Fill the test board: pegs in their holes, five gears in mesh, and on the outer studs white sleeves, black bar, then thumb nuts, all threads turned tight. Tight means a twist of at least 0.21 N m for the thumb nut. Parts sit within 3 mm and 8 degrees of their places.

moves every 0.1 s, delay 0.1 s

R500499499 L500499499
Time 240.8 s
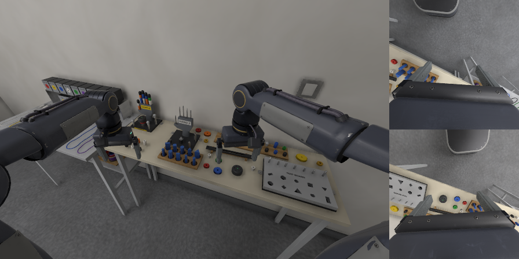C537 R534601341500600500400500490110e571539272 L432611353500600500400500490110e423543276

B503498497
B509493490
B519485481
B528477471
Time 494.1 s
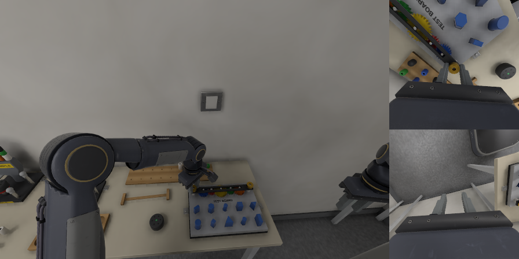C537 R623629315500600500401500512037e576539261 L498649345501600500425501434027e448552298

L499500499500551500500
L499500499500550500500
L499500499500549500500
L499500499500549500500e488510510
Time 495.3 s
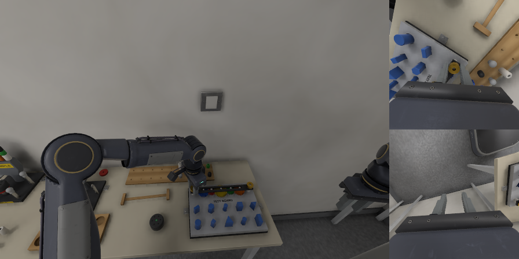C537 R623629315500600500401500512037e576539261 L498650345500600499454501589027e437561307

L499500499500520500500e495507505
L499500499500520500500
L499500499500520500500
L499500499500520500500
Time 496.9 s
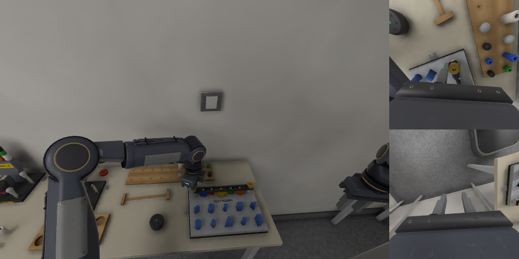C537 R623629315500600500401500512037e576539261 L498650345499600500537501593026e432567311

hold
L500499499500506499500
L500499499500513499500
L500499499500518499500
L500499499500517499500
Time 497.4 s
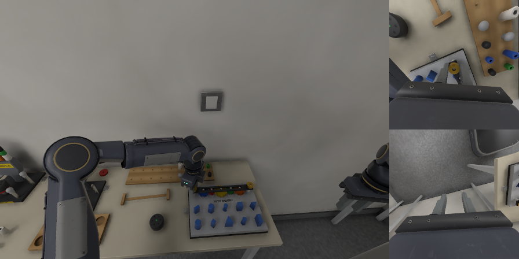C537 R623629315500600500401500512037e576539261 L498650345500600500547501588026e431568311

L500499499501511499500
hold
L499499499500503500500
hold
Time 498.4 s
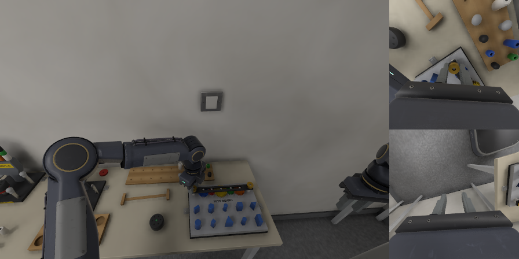C537 R623629315500600500401500512037e576539261 L498650345500600500558500582029e431568311

hold
L500498499
L503490497500495500500
L506481494500487500500
L512475489500473500500
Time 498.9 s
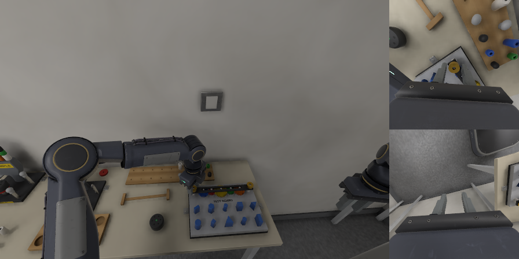C537 R623629315500600500401500512037e576539261 L499647344500600500554500584037e432566310

L518474486500462500500
L522476483500455500500
L521481483500454501500
L521483483500453500500
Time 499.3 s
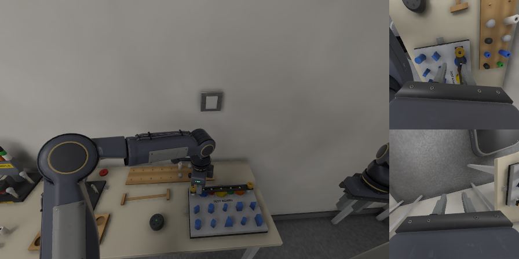C537 R623629315500600500401500512037e576539261 L507637339500600500500500600037e440558304

L522485482500453500500
L522485482500454500500
L522485482500453500500e520491488
L521485483500453500500
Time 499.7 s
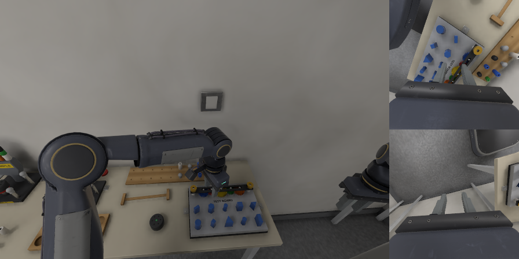C537 R623629315500600500401500512037e576539261 L517630332500600500437500577037e449552298

L522486483500453500500
L521485483500455500500
L519487484500459500500
L515490488500468499500
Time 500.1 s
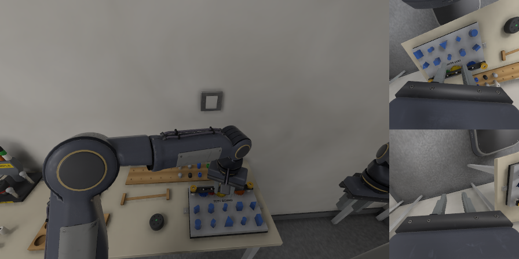C537 R623629315500600500401500512037e576539261 L525625326499600500404499529037e456549294

L510493492500479499500
L503496496500489500500
hold
L499500499
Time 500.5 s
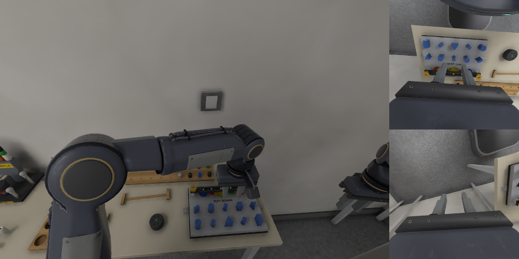C537 R623629315500600500401500512037e576539261 L530622322500600500400500494037e460548290

hold
hold
hold
hold
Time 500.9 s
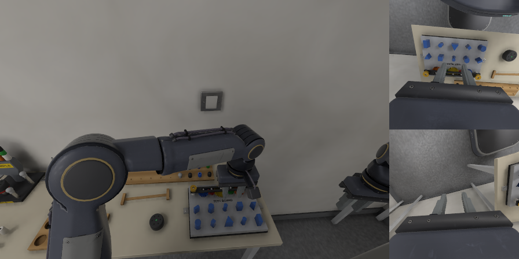C537 R623629315500600500401500512037e576539261 L530622322500600500400500494037e460548290

hold
hold
hold
hold
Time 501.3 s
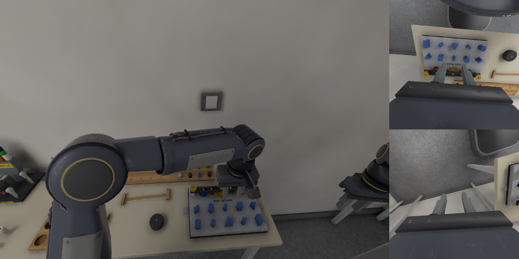C537 R623629315500600500401500512037e576539261 L530622322500600500400500494037e460548290

done
